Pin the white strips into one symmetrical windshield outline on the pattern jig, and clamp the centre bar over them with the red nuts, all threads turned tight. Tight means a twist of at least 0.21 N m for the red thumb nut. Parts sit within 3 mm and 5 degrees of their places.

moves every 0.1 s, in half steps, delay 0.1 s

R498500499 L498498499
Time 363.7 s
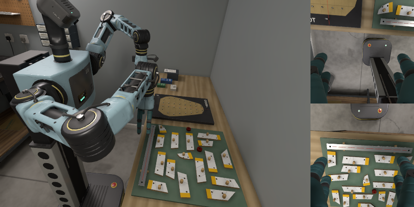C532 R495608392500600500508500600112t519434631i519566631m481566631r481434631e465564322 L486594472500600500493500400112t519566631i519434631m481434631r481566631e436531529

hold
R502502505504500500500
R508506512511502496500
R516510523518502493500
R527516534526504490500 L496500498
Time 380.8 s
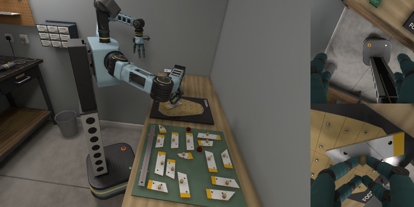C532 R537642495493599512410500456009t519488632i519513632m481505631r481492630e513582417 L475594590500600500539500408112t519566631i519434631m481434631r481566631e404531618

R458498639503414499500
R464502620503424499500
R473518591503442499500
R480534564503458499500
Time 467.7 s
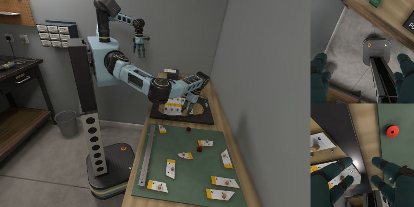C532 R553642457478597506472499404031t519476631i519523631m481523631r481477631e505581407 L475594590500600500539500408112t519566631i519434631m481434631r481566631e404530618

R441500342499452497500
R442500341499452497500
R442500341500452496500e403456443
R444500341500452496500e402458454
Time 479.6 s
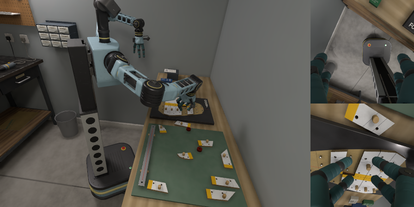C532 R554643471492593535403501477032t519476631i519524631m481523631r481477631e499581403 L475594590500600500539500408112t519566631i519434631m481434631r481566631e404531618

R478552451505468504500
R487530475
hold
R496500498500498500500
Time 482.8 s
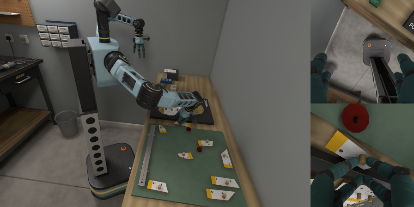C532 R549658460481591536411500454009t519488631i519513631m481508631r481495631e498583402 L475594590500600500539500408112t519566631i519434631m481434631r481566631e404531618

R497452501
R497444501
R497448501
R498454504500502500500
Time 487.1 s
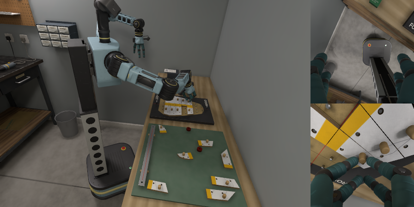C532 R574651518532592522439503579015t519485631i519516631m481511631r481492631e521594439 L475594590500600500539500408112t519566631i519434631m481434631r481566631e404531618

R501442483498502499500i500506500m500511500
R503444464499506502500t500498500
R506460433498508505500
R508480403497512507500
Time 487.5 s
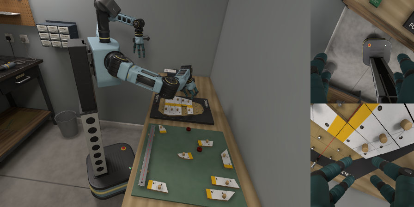C532 R575642515533592520441503580031t519476631i519524631m481523631r481477631e520590435 L475594590500600500539500408112t519566631i519434631m481434631r481566631e404531618

R511494371496516509500e473478427
R515500349493518510500
R516500336495520511500
R516500332494520513500
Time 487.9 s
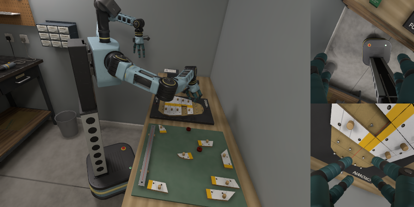C532 R577641497530594516447502585031t519476631i519524631m481523631r481476631e517587425 L475594590500600500539500408112t519566631i519434631m481434631r481566631e404531618

R516500332494522513500
R516500332494522513500
R516500332494522513500
R516500332495520511500
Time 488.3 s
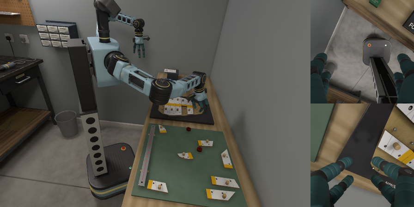C532 R580642465524597510459501591031t519476631i519524631m481523631r481476631e507583410 L475594590500600500539500408112t519566631i519434631m481434631r481566631e404531618

R516500332497520512500
R515504334497520512500
R515522349497520512500
R512544370496518509500
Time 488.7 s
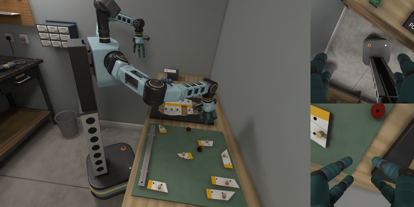C532 R583642436518598506470500595031t519476631i519524631m481523631r481476631e502581405 L475594590500600500539500408112t519566631i519434631m481434631r481566631e404531618

R507556400497514507500
R506552428
R501534459497506501500
hold
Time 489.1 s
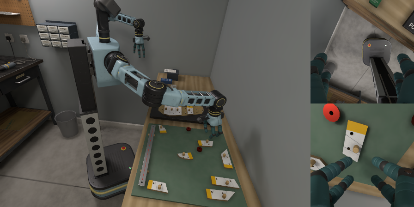C532 R585650420514599504477499597031t519476631i519524631m481523631r481476631e502583406 L475594590500600500539500408112t519566631i519434631m481434631r481566631e404531618

hold
hold
hold
hold
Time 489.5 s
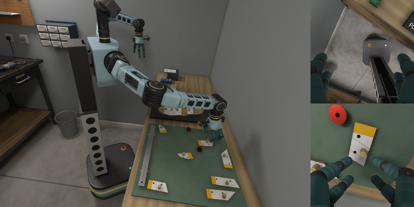C532 R585652418514599503478500598031t519476631i519524631m481523631r481476631e502583406 L475594590500600500539500408112t519566631i519434631m481434631r481566631e404531618

hold
hold
R498498505
hold
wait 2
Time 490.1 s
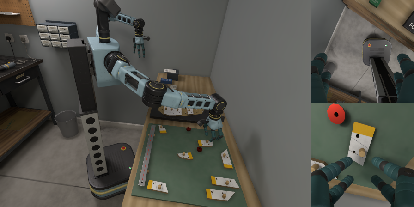C532 R585652418514599503478500598031t519476631i519524631m481523631r481476631e503583406 L475594590500600500539500408112t519566631i519434631m481434631r481566631e404531618

hold
R495510502t500505500i500496500m500495500r500505500
R493522501
R493530501t500505500i500496500m500495500r500505500
R496526500t500505500i500496500m500495500r500505500
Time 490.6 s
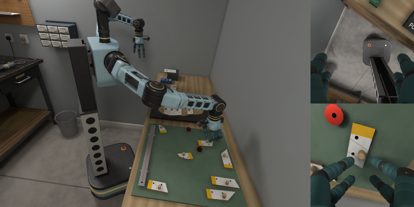C532 R585655418514599503478500598023t519481631i519520631m481519631r481481631e503584406 L475594590500600500539500408112t519566631i519434631m481434631r481566631e404531618

R496518500t500505500i500496500m500495500r500505500
R498510499t500505500i500496500m500495500r500505500
R498504499500500500500t500505500i500496500m500495500r500505500
Rt500505500i500496500m500495500r500505500
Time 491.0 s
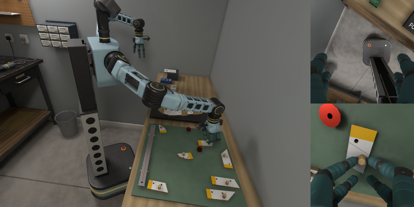C532 R584658418514599503478500598013t519487631i519516631m481514631r481486631e503585407 L475594590500600500539500408112t519566631i519434631m481434631r481566631e404531618

Rt500505500i500496500m500495500r500505500
Rt499500500i500501500m500495500r500505500
Rt500499500i500501500m500495500r500505500
Rm500495500r500505500
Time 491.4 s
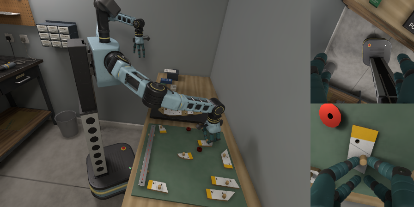C532 R584658418514599503478500598012t518488632i519516631m481508631r481492631e503585407 L475594590500600500539500408112t519566631i519434631m481434631r481566631e404531618

Rt500503499i500497499m500498499r500502499
Rt500506498i500493498m500496498r500504498
hold
hold
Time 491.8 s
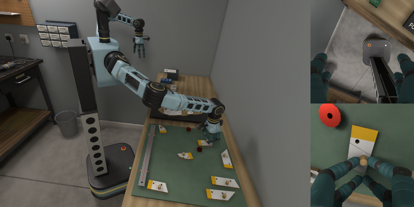C532 R585658418514599503478500598009t519490631i519515631m481507631r481493631e503585407 L475594590500600500539500408112t519566631i519434631m481434631r481566631e404531618

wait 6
R497494501
R497486501
R497476501
R497464501
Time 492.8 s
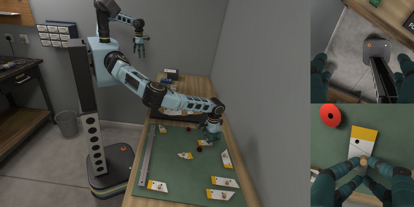C532 R584657418514599503478500598009t519490631i519515631m481507631r481493631e503585406 L475594590500600500539500408112t519566631i519434631m481434631r481566631e404531618

R497452501
R497444501
R497452501
R497462503500498500500
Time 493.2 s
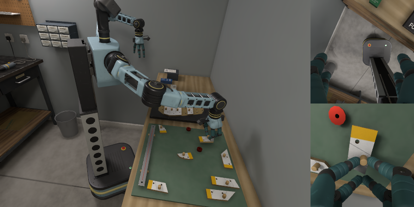C532 R585649418514599503478500598009t519490631i519515631m481507631r481493631e502583405 L475594590500600500539500408112t519566631i519434631m481434631r481566631e404531618

R496464518500492500500
R498458539500484500500
R498466569500472500500
R497480600500460500500e522496519
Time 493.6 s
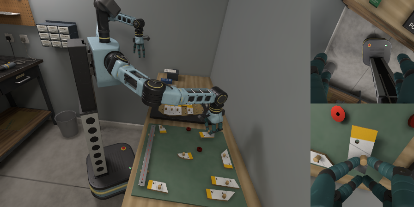C532 R584643422514599504473500596009t519490631i519515631m481507631r481493631e502581405 L475594590500600500539500408112t519566631i519434631m481434631r481566631e404531618

R497492630500446500500e533502530
R495496653500436500500e542510543
R493498663500430500500
R492498670500430500500
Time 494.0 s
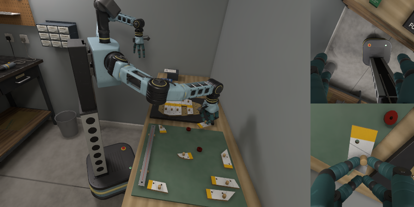C532 R584642444512599507444500583009t519490631i519515631m481507631r481493631e506582409 L475594590500600500539500408112t519566631i519434631m481434631r481566631e404531618

R490498669502428501500
R490498669502428501500
R489498666502428501500
R489498666500430500500
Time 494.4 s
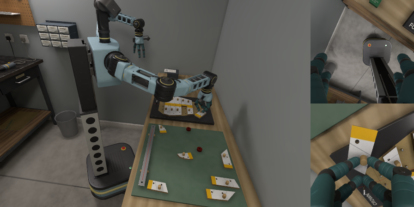C532 R583642476506599512412500548009t519490631i519515631m481507631r481493631e517585425 L475594590500600500539500408112t519566631i519434631m481434631r481566631e404531618

R490498664501430498500
R489498662501430498500
R489500646501436498500
R490502627501444498500
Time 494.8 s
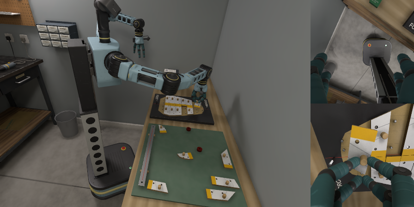C532 R581642504501599514400499509009t519490631i519515631m481507631r481493631e524587445 L475594590500600500539500408112t519566631i519434631m481434631r481566631e404531618

R493518595501458498500
R494532567501470498500
R497532536501484498500
R498522514501492498500
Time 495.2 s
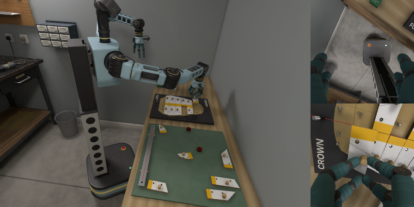C532 R581646518498599513401499488009t519490631i519515631m481507631r481493631e525588459 L475594590500600500539500408112t519566631i519434631m481434631r481566631e404531618

hold
hold
hold
hold
